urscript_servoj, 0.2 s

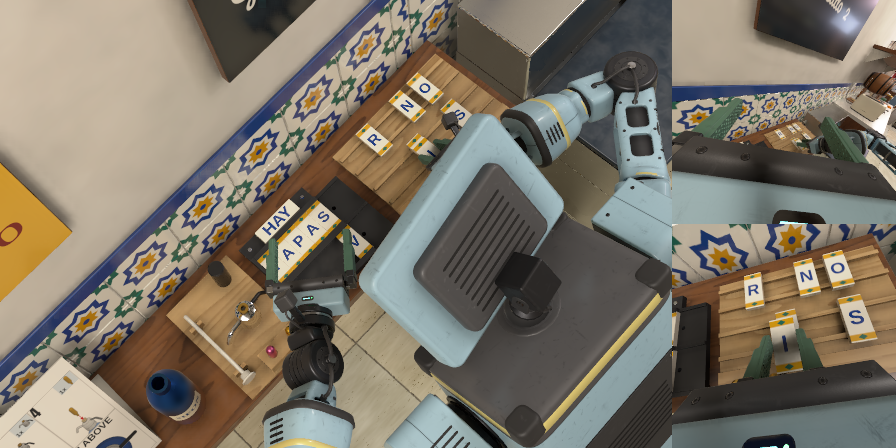R joints 96 53 -78 134 -145 86 79, 503 -206 57, 69 0 -72, 0 -100 0, 34. L joints 35 128 19 139 0 -7 -38, 429 152 405, 72 -68 -12, -68 -73 10, 110. Torso joints 407. Base. Camera -101 394 1887, 33 -18 -93, -72 -69 -12
servoj([1.6783, 0.9319, -1.3659, 2.3446, -2.5251, 1.5012, 1.3742]) # right
rq_move(177) # right
servoj([0.6052, 2.2297, 0.3377, 2.4341, -0.0027, -0.1213, -0.6636]) # left
rq_move(0) # left
set_torso([0.407])
set_base([0.000, 0.000, 0.0000])

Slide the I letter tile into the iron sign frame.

servoj([1.6918, 0.7543, -1.4061, 2.3355, -2.5787, 1.6395, 1.4673]) # right
rq_move(200) # right
servoj([0.6040, 2.2275, 0.3377, 2.4351, -0.0037, -0.1221, -0.6644]) # left
